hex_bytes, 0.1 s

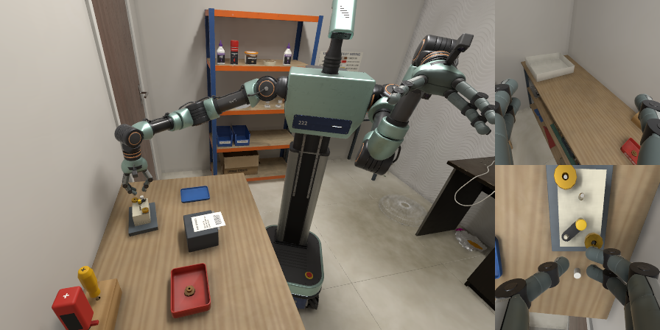R -407 605 776, -3 100 -1, -90 -3 -44, 18, tips 0 -18 146, 12 17 146, -12 17 146. L 341 118 409, -41 31 -86, -91 -12 40, 126, tips 0 75 145, 12 -74 147, -12 -74 147. Base. Camera 724, 3 52 86, 100 -5 0

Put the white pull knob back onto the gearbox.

71B7F58867E2805837DA38008008008008008008008008008008037FB800800800000800800800800800800800800800800800800
